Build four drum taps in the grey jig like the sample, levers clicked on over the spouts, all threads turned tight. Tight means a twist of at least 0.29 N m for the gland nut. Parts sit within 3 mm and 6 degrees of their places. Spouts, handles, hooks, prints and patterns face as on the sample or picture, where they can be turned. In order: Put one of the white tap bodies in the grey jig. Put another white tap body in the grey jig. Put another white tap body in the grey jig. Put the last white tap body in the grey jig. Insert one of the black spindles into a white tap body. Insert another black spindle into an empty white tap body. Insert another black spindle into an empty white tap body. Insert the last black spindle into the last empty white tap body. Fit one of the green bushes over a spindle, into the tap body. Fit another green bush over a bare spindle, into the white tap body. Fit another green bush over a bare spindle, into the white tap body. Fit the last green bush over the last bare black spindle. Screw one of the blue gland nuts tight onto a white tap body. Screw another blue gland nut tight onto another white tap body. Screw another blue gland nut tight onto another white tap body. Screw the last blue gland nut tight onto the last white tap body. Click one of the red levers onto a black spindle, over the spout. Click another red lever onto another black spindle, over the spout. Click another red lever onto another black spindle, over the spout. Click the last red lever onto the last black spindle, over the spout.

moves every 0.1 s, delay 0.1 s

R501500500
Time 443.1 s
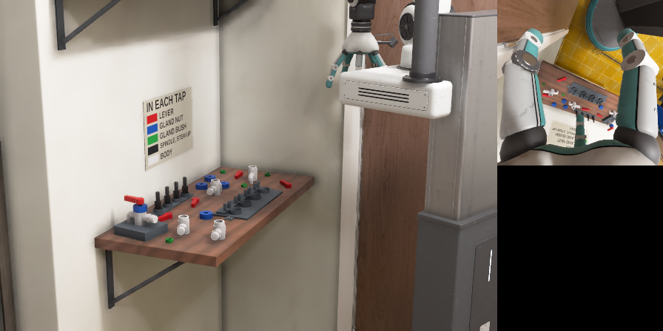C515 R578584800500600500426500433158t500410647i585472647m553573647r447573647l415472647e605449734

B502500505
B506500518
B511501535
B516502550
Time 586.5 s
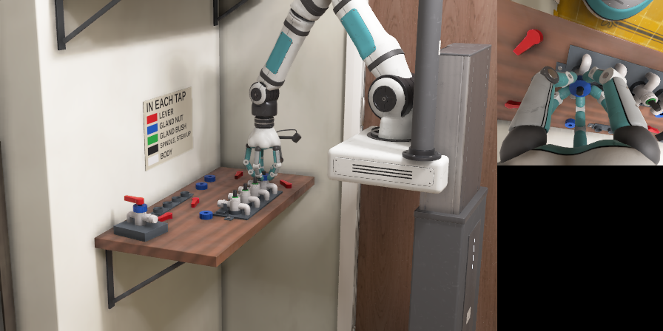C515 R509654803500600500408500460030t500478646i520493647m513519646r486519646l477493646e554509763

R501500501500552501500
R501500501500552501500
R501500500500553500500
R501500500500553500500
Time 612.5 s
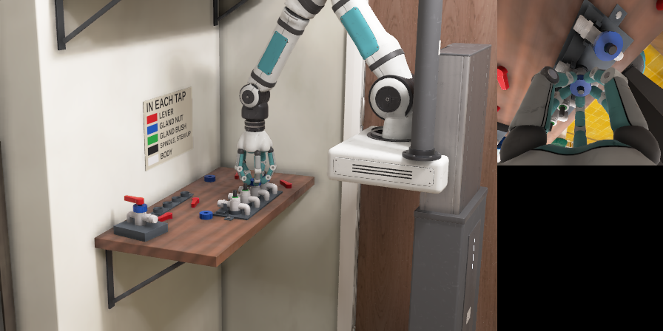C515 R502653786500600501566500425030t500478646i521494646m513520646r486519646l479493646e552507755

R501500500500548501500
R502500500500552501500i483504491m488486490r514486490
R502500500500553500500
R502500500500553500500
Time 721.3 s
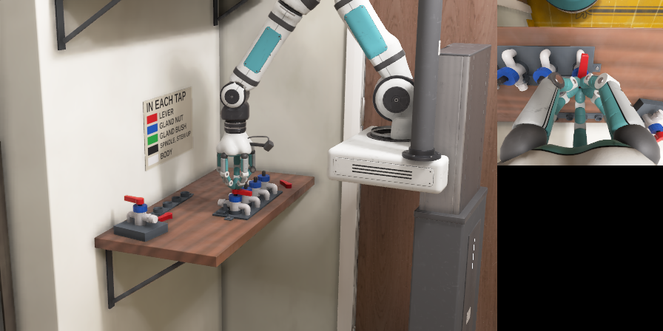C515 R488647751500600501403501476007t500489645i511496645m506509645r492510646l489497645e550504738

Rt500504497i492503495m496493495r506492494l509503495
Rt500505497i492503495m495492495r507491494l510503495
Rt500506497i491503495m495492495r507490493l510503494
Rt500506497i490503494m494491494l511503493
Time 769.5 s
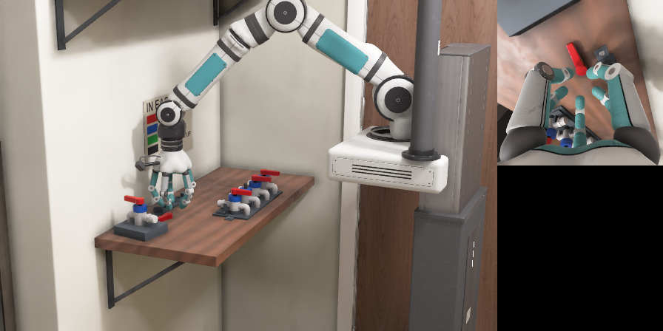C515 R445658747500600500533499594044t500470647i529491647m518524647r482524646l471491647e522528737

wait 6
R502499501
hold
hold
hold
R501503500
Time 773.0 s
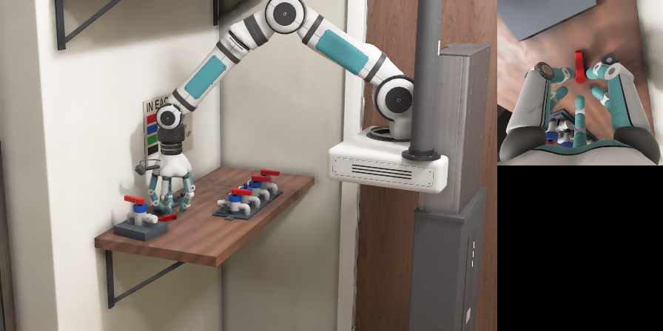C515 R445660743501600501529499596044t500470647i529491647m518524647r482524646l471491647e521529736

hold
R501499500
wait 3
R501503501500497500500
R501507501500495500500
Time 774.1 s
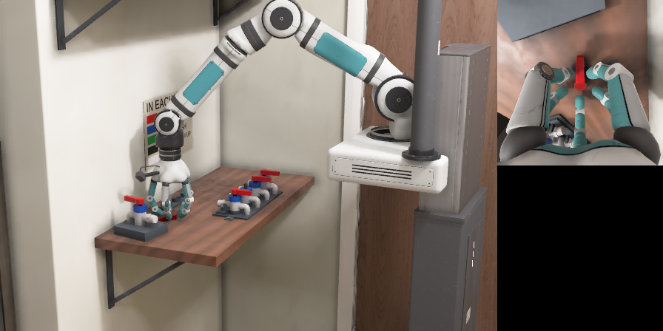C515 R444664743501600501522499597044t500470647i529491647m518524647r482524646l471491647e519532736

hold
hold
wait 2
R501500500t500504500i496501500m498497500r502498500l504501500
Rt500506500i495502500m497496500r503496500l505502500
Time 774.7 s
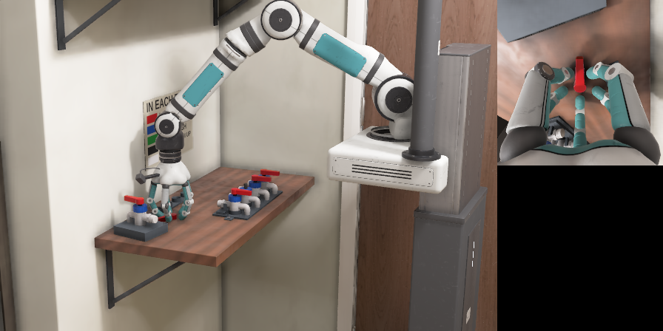C515 R444665743501600501522499597044t500470647i529491647m518524647r482524646l471491647e519533736

Ri495502500l505502500
Rt500506500i495502500m497496500r503496500l506502500
Rt500506500i495502500m497496500r503496500l506502500
Rt500506500i495501500m497496500r503496500l506502500
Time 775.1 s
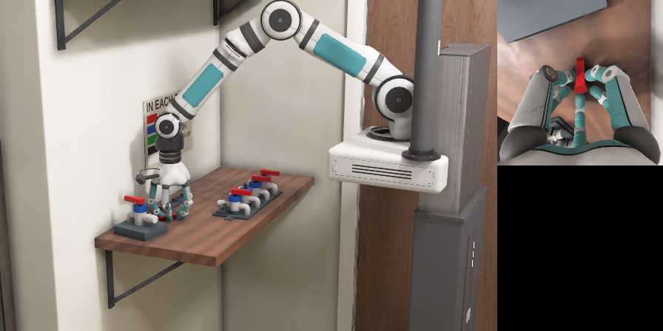C515 R444665743501600501522499597034t500476647i524493647m515520647r485521646l476493647e518533736

Rt500500499i499499500m497496500r503496500l506502500
Rm497496500r501498500l506502499
Rm497496500r500500499l506502500
Rm499499500l506502500
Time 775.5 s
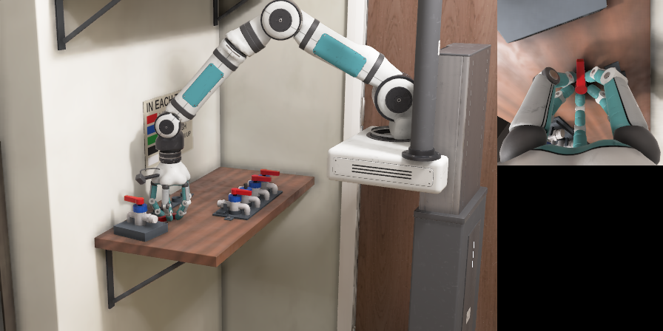C515 R444665743501600501522499597027t500478647i523493648m512516647r487517647l483495647e518533736

Rt500503499i494501498m497497498r503497498l503501498
Rt500506497i490503495m495493495r506492496l507502494
R501499500t500509496i485504493m492489493r508489495l512504492
R502495501500498501500m492490493r507490495
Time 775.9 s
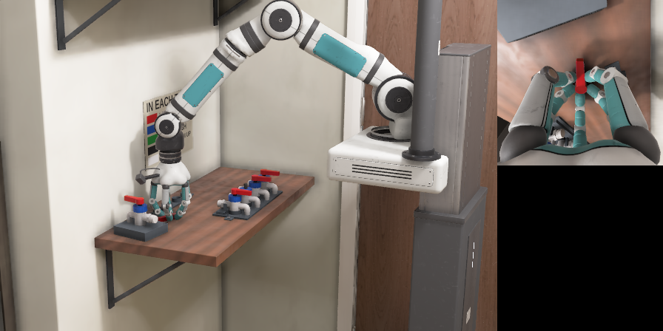C515 R444665743501600501522499597025t500478646i522493647m511515647r488517646l485495647e518533736

R504484502500492501500t500505498i491502496m494494496r505494497l508503496
R507472503500484500500l507504496
R512464506500475500500
R518462509500468500500i491501496l508504495
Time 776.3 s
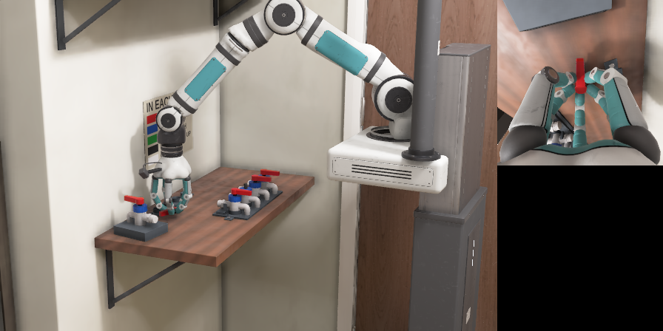C515 R445659743500600501510499599023t500479646i521494646m511514646r488515646l485494646e522528736

R527466513500462499500t500506497i490501495m493493494r506493495l509505494
R533472516500458499500t500507497i488502495m492492494r507492495l511505494
R537481519500456499500t500508497m491491494r508491495
R540488520500456499500l511505494
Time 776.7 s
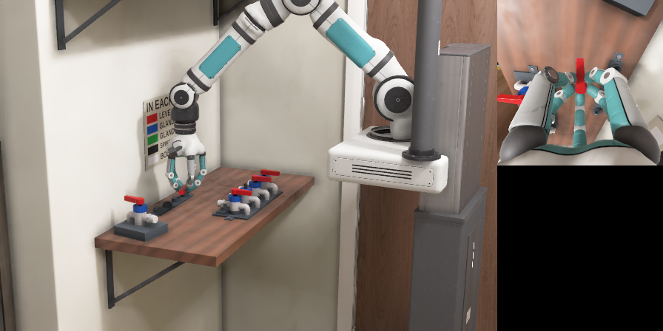C515 R456645749500600501457499590023t500479646i521494646m511514646r488515646l485495646e533516737

R542494520500456499500i488502494
R542497521500456499500i487502494r507491494
R543500522500457499500
R543501522500459500500
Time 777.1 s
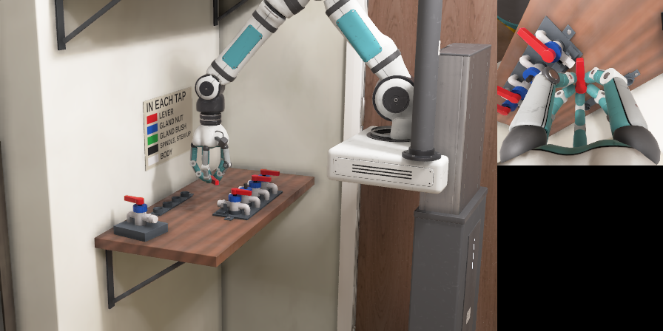C515 R473642757500600501411500545023t500480646i521494647m511514646r489515646l486495646e544508740

R540502519500464500500
R535504517500470499500
R526505513500478499500
R518505509500486500500
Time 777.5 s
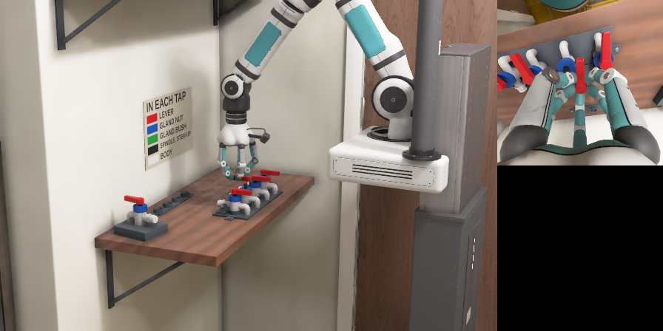C515 R490644766500600500400500493022t500480646i521494647m511514646r489515646l486495646e552504743

R511503505501492500500t500506497i489500495m492493495r507493495l509505495
R506502503501496499500t500505498i491499496m493495496r506494496l507505496
hold
R501500500500500500500
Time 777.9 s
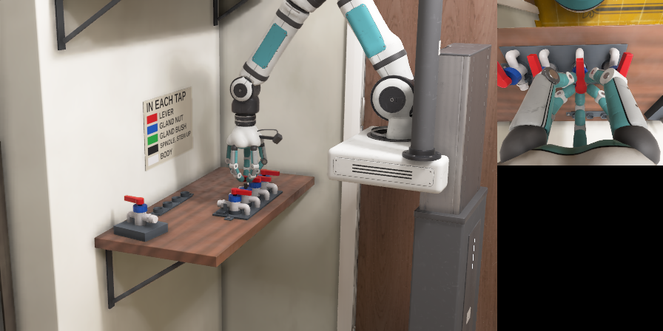C515 R495646768500600501402500479023t500479646i521494647m511514646r489515646l485495646e554503744

R502499500t500505497i491500496
hold
hold
hold
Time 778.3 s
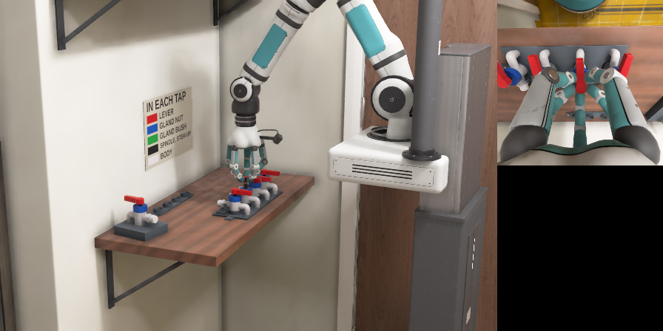C515 R495646768500600501402501478023t500479646i521494647m511514646r489516646l485495646e554503744

R502500501500502500500
R503501501500503500500
R503503501500503500500
R502504501
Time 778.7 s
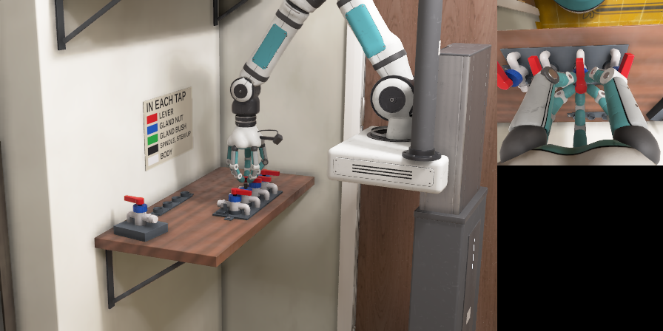C515 R495646769501600501402501481023t500479646i521494647m511514646r489516646l485495646e554503745

R502504501
R502504500
R501503500l508503495
R501502500
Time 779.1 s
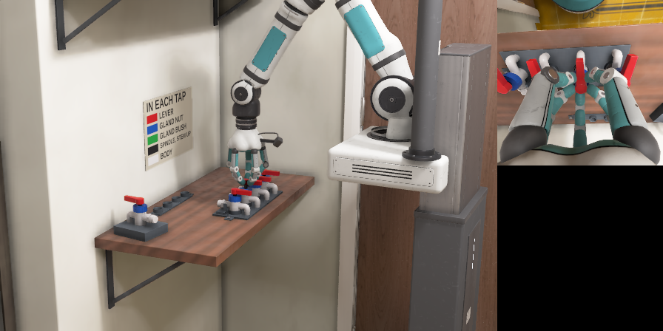C515 R496648769501600501402501482023t500479646i521494647m511514646r489516646l485495646e552504745

hold
hold
hold
Rt500503499i495500498m496498498r503497498l504502498
R501500501t500500501i499500500m500499500r500499500l501500500
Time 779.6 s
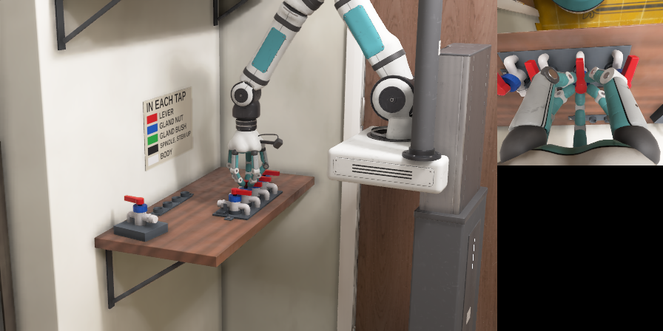C515 R496649769501600501402501482023t500479646i521494647m511514646r489515646l485495646e552504745

Rt500499500i501500500m500501500r500501500l499500500
Rm500501500r500501500
Rt500499499i501499499m500501499r500501499l499500499
Rm500501500r499501500l499500500
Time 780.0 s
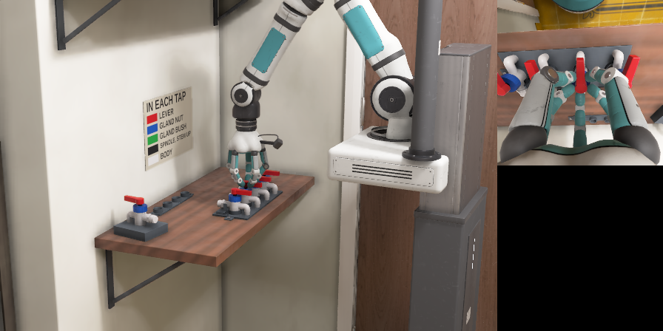C515 R496649769501600501402501482026t500478646i523494647m513516647r488517646l484494647e552504746

R501498500t500495500i504498500m503505500r497505500l495499500
R501496500t500491500i507497500m505508500r495506501l490497500
R501493500i505497500l490497500
R502491500t500497500i502499500
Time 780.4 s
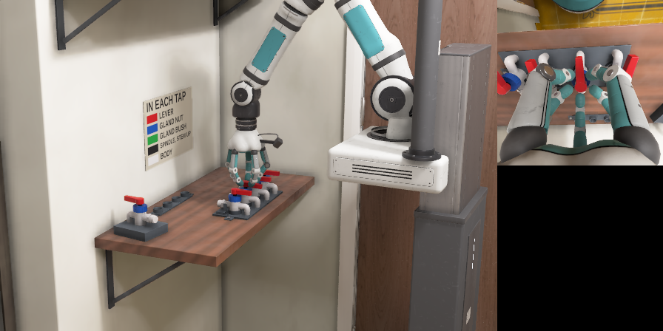C515 R496648769501600501402501482038t500471646i527492647m515520647r485521646l478493646e552504745

R502491500t500501500m501502500r499502500
R501493501l498500500
Ri499500500
hold
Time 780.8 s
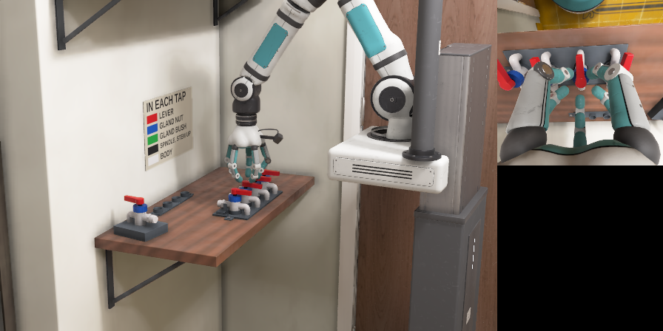C515 R496645769501600501402501482042t500470646i528491647m517523647r483523647l473491646e554503744

hold
R502499499500496500500t500502500i497501500m498497500r502497500l503501500
R502499498500493500500t500506500i493502500m496495500r504494500l506502500
R501499499500495500500t500509500i490503500m494492500r506492500l509503500
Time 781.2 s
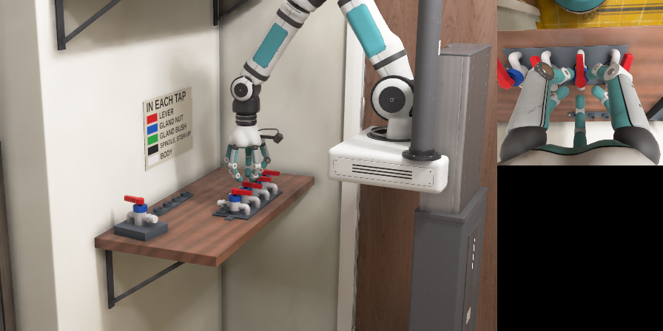C515 R496645768501600501402501478040t500472646i527491647m517522647r484522647l474492646e554503744

Rt500511500i489504500m493491500r507491500l511503500
Rt500511501i489504500m493491500r507491500l511503500
Rt500504501i494502500m497496500r503495500l505502500
R502500500500500501500t500504500i495501499m497496499r503496499l505502500
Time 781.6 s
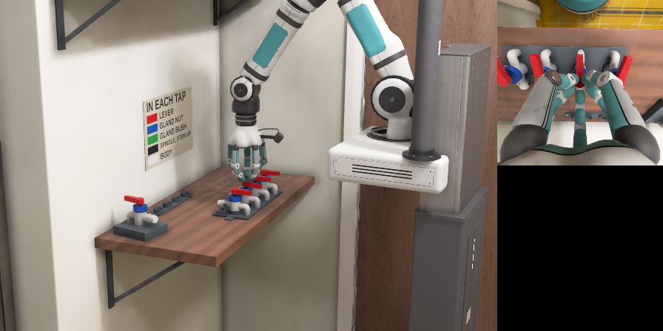C515 R495645768501600501403501476016t500484647i515495647m509513647r491513647l485495647e554503744

Rt500503498i495502497m497496498r503496498l504502498
Rt500508496i489504494m493491494r507491494l510503494
R501500501t500502499i498501499m499499499r501498499l502501499
Rt500505498i493502496m496494496r504494496l507502496
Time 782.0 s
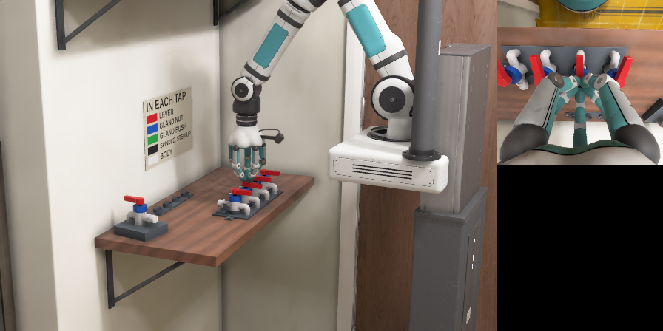C515 R496645768500600501403500476006t500488645i510497645m506509645r494509645l490496645e554503744

R501500500t500501500i498501499m499498499r501498499l502501499
R501501500l503501499
Rt500501499
R501502501t500500501i502499501m501501501r499501501l499500501
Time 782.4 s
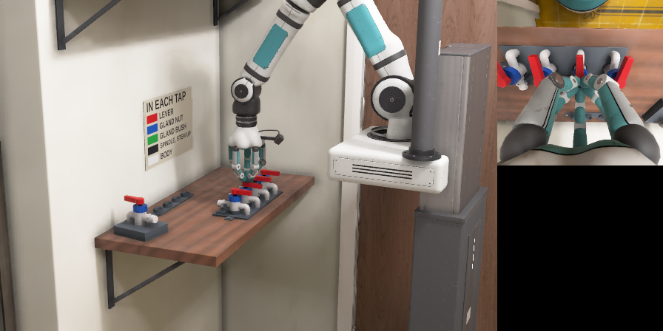C515 R495646768500600501403500476007t500488646i510497645m507509646r494509646l489496646e554503744

R502502501
R502501500
hold
Rr499501501
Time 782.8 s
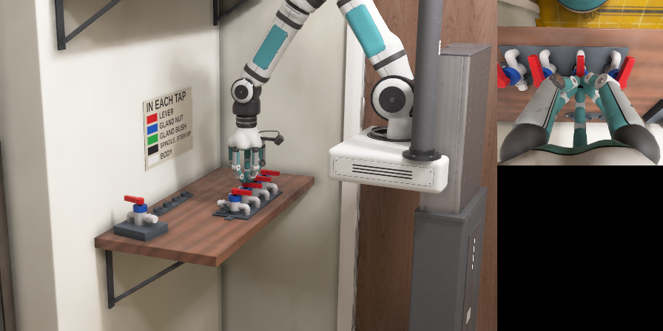C515 R495646768500600501403500476009t500488647i512496646m508511647r493510646l489496646e553503745

hold
hold
R502503500
R502505500
R502507500
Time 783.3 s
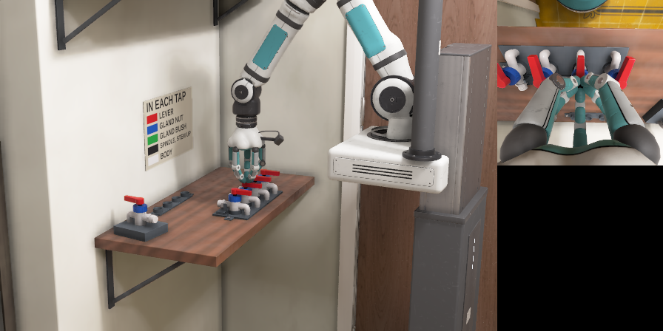C515 R495647768500600501403500476009t500488647i512496646m508511647r493510646l488496646e553503745

R502509500
R501510500r498502501
R501511500t500499500r498502502l499500501
hold
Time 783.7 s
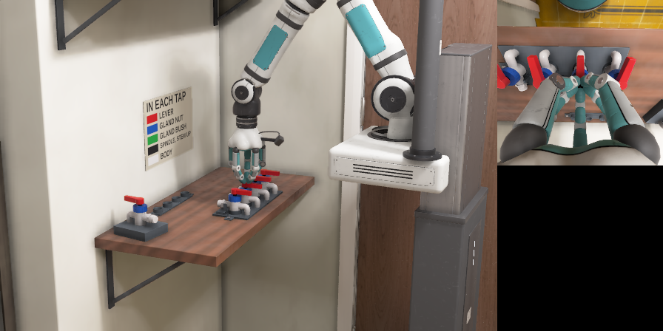C515 R495647768500600501403500476009t500488647i512496646m508511647r493510646l489496646e553504745

Rt500499500
R502508500i500500501
R502505500r497502502
R502501500
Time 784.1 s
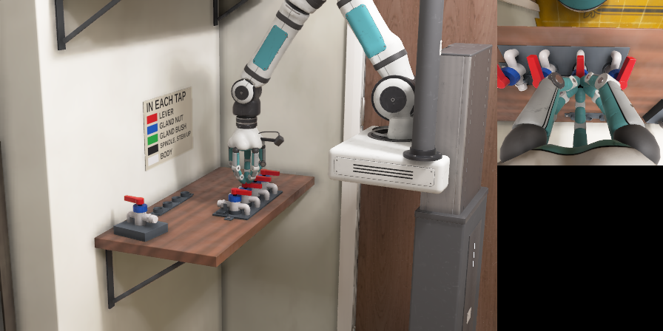C515 R495647768500600501403500476009t500487646i512496646m508511647r493509646l489496646e553504745

R502498500r497503502
R502496500
R501495500t500501500
R501496500r501499500
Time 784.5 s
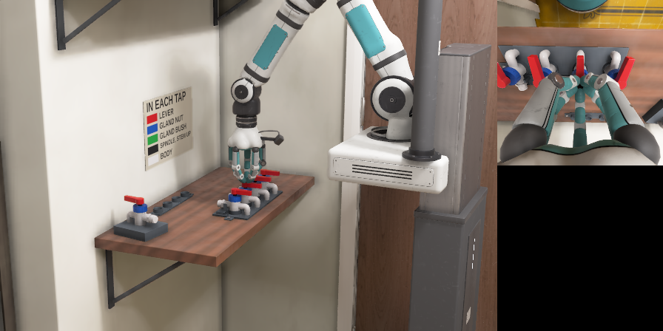C515 R496646768500600501403500476012t500487647i512496647m508511647r491512648l488496647e554503744

Rr502498499
hold
R502499501
hold
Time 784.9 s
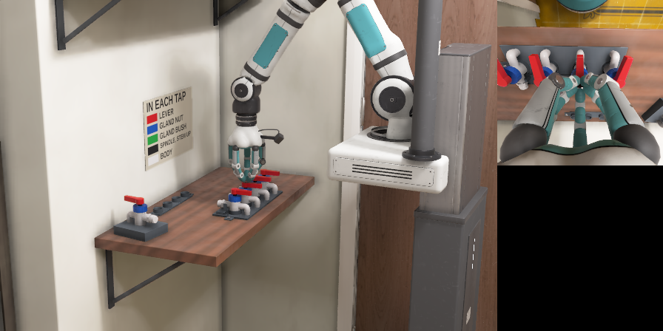C515 R495645768500600501403500476011t500487647i512496647m508511647r492511647l488496647e554503744

hold
R501498500t500497500i503499500m501502500r498502500l497499500
R501495500t500494500i506498500m503505500r496505500l494498500
R502485500t500491500i509497500m505508500r494508500l491497500
R504475499t500489500i511496500m507509500r493509500l489496500
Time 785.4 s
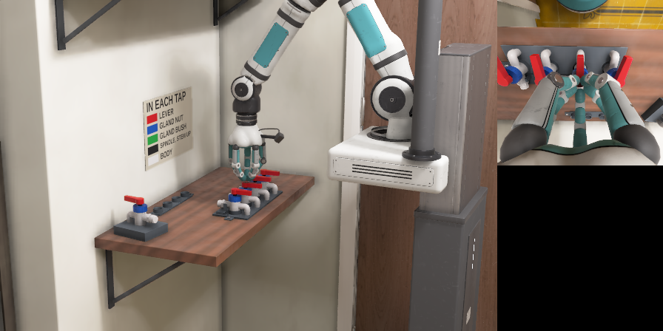C515 R496644768500600501403500476014t500485647i514496647m509512646r491512647l486496647e555502744

R507469498t500488500i512496500m507510500r493510500l488496500
R509470497t500489500i512496500m507510500r493510500l489496500
R510478497l492497500
R510487496t500496500
